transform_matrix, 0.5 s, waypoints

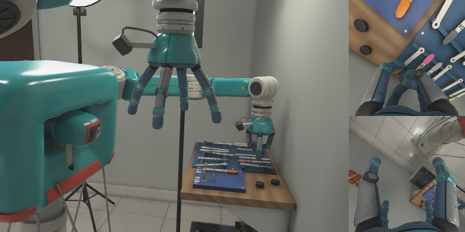R 405 -141 257, 0 0 -100, 0 100 0, 126, tips 0 -73 123, 72 0 123, 0 72 123, -72 0 123. L 548 325 46, 2 0 -100, -100 -3 -2, 0, tips 0 -12 107, 15 0 123, 0 16 78, -15 0 123. Base. Camera 546 -604 355, -28 94 -21, 96 29 3
right matrix: -1.000 0.000 -0.003 0.405 0.000 1.000 0.000 -0.141 0.003 0.000 -1.000 0.257; gripper: 0.126; thumb: 0.000 -0.073 0.123; index: 0.072 0.000 0.123; middle: 0.000 0.072 0.123; ring: -0.072 0.000 0.123
left matrix: 0.032 -0.999 0.019 0.548 -0.999 -0.032 0.001 0.325 -0.001 -0.019 -1.000 0.046; gripper: 0.000; thumb: 0.000 -0.012 0.107; index: 0.015 0.000 0.123; middle: 0.000 0.016 0.078; ring: -0.015 0.000 0.123
base: 0.000 0.000 0.000

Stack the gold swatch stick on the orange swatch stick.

right matrix: -1.000 0.000 -0.004 0.405 0.000 1.000 0.000 -0.141 0.004 0.000 -1.000 0.257
left matrix: 0.022 -0.999 0.034 0.549 -1.000 -0.022 0.003 0.324 -0.002 -0.034 -0.999 0.028; thumb: 0.000 -0.014 0.103; middle: 0.000 0.017 0.079
